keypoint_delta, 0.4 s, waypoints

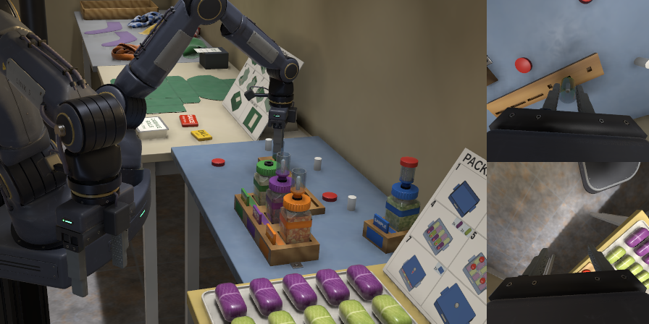R -185 505 786, 0 100 0, 47 0 88, 76. L 120 657 1691, 0 100 0, 21 0 98, 31. Base. Camera 742, 1 39 92, 100 -3 0

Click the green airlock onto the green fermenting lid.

R500500500 L480407370498501489502501509 B500500500
